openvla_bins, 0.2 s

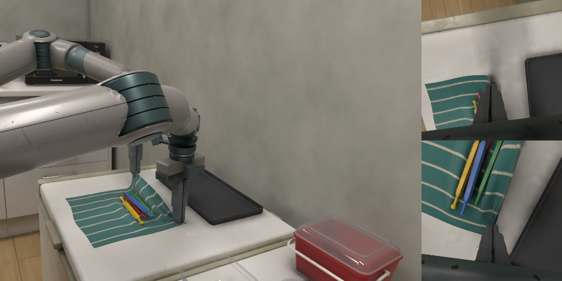R -85 202 974, -7 96 28, 67 -16 72, 2. L -230 87 1121, -8 96 28, 85 -8 52, 2. Base. Camera 483, 8 -96 -28

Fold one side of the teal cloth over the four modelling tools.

128 128 128 128 128 128 0 128 128 128 128 128 128 0 128 128 128
